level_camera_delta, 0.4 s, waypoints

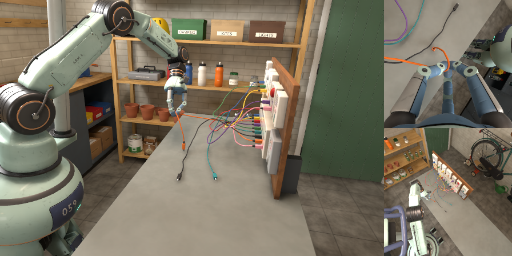R -62 326 998, -1 84 -54, -100 -1 1, 0, tips 0 -7 147, 5 3 148, -6 3 147. Base. Camera 477, 1 36 93, 100 -3 0

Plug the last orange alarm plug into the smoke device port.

R500513509501507499500t500511495i487492492m513492491
